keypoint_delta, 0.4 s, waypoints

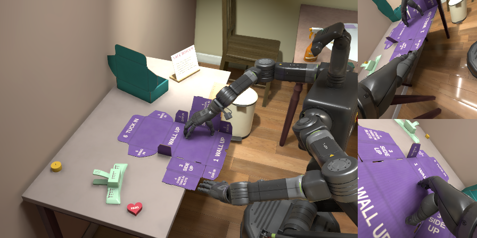R 114 1046 1150, -3 100 -1, -98 -3 -18, 96, tips 15 -11 122, 21 106 124, 4 108 125, -13 107 121, -28 103 103. L 178 1054 773, 0 100 0, 45 0 -89, 29, tips 55 -104 74, 26 -141 100, 4 -154 101, -18 -145 97, -40 -123 85. Base. Camera 1861, 1 64 77, 100 -2 0

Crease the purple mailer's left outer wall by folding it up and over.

R499511500497498498511501501t501503500i500500500m502491502r500500500l500502500 L470565523502499505500500493t501500500i501498497m500500500l500500500 B500500500
